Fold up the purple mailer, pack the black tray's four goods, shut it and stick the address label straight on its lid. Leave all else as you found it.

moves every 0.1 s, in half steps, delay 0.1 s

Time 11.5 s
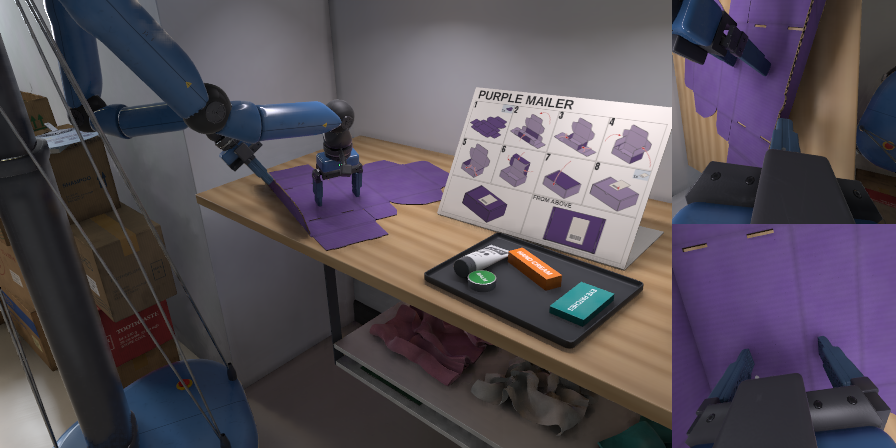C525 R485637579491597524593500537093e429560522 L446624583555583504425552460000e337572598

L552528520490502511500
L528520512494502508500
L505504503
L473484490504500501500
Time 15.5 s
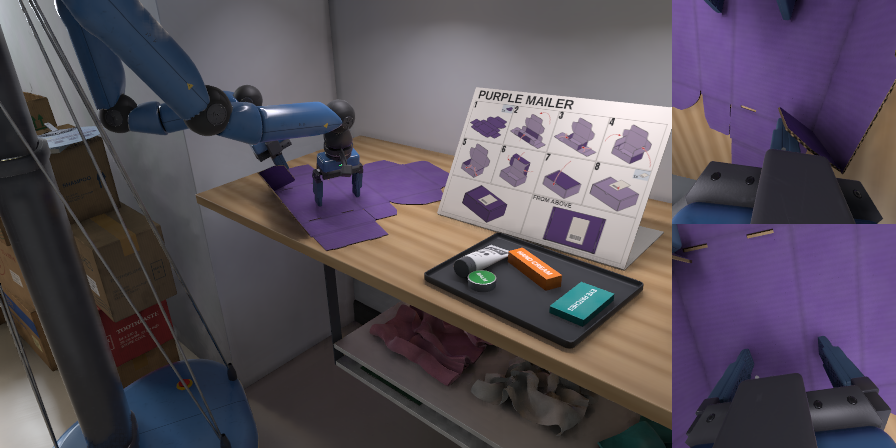C525 R485637579490597524593500537093e428560521 L452630608530595508412531464000e355574595

L520508582500500516500
L545512574494500518500
L560514570493500520500
L566514566493500522500
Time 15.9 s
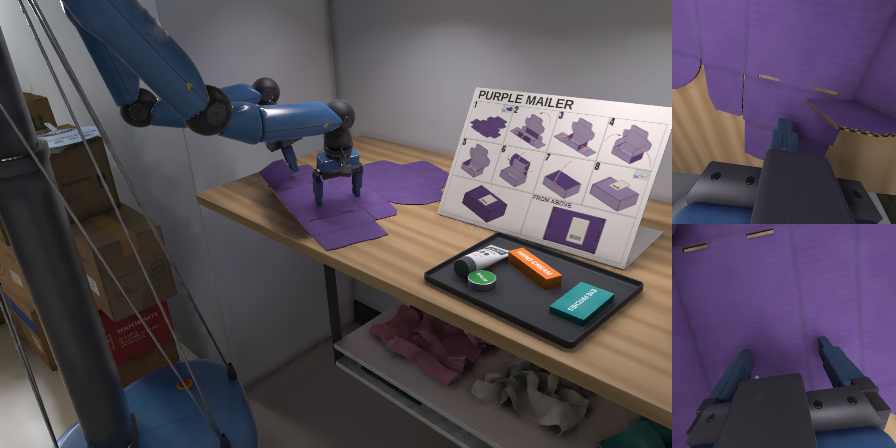C525 R485637579490597524593500537093e428560521 L458632625519598506409520465000e367572599

L565512564495500520500
L560510560494500518500
L552510553494500516500
L540508540497500511500
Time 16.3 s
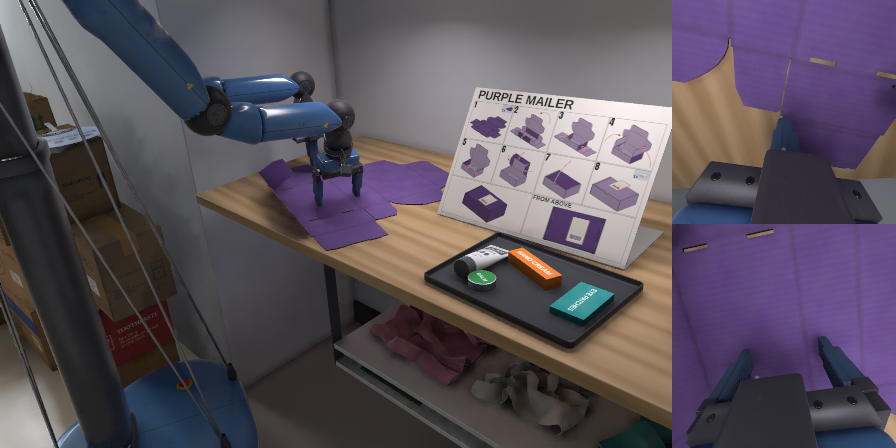C525 R485637579490597524593500537093e428560521 L471634639504600501407504464000e393562610

L519504520499500506500
L505502505
hold
hold
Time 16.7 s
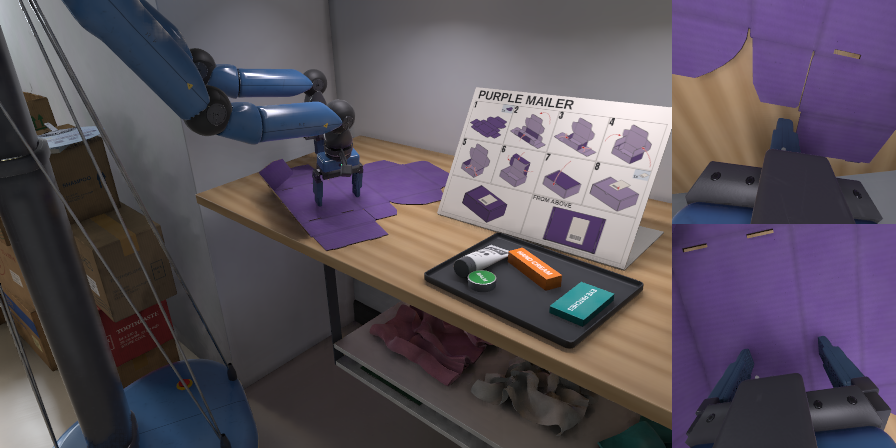C525 R485637579490597524593500537093e428560521 L475634643500600500407500464000e404554615

hold
hold
L502506500
hold
hold
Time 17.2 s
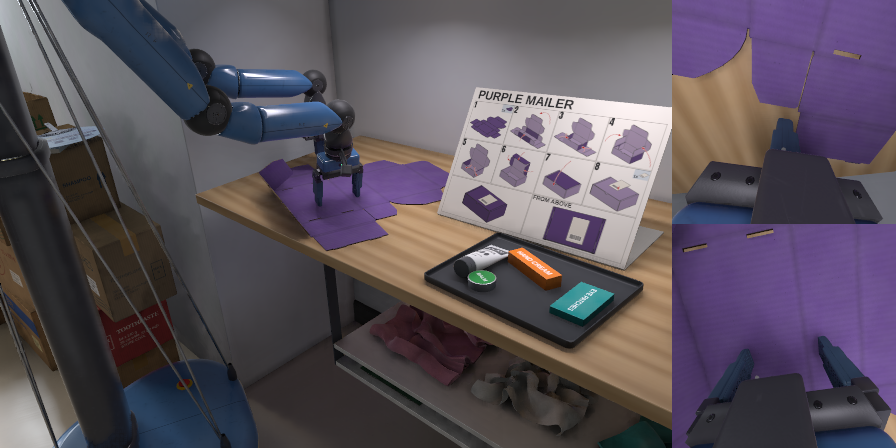C525 R485637579490597524593500537093e428560521 L474635643500600500407500464000e403554615

hold
L505520497
L506536490
L507528488
L509510487
